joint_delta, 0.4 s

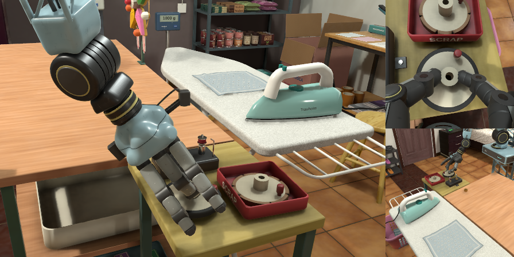R joints 20 26 27 140 -145 25 -127, 639 20 52, 60 -3 -80, 0 -100 4, 21, tips 0 -24 175, 30 108 170, 0 20 177, -30 108 170. Torso joints 483. Camera 497 -562 432, 22 88 -41, 97 -23 4

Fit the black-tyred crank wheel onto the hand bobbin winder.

R418401442490657414410485t500524490i500491506m500463481r500495503
